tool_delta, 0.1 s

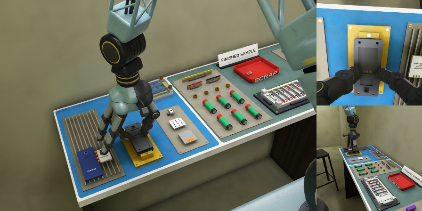R -106 611 656, 0 100 0, -92 0 -40, 25, tips 0 -26 176, 30 105 172, 0 23 178, -30 100 175. Base. Camera 670, -4 62 78, 100 7 0

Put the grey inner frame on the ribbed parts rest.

R500500493500500500485t500508497i500503498m500488496r500500500 B500500500
